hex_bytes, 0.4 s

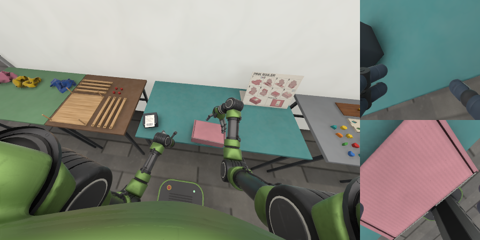R 254 754 428, 0 98 -21, 65 -16 -74, 126, tips 0 -75 145, 12 74 147, -12 74 147. L -99 863 383, -19 75 63, 69 56 -46, 71, tips 0 43 146, 12 -45 147, -12 -45 147. Base. Camera 1729, 0 85 53, 100 0 0

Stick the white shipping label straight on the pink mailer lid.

8008008008008008000008008008008008008008008008006845C98CE9A6963AD98CE8007C980680084E80280084D802800800800
